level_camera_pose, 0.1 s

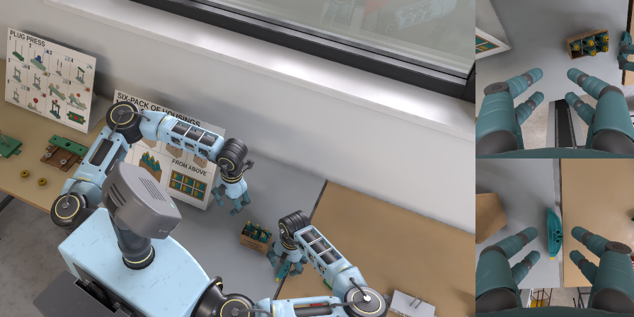R 173 1247 627, 0 100 0, 88 0 -48, 41, tips 18 -29 130, 19 29 131, -19 29 131, -19 -29 131. L 2 1099 745, 0 100 0, 75 0 -66, 30, tips 19 23 131, 19 -23 131, -19 -23 131, -19 23 131. Base. Camera 1290, 2 77 64, 100 -2 0
R543812407500600500588500452041t500500500i500500500m500500500r500500500 L501775436500600500575500434030t500500500i500500500m500500500r500500500 B500500500

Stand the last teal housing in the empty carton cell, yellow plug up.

R543817407500600500588500452035t500503500i500496500m500496500r500504500
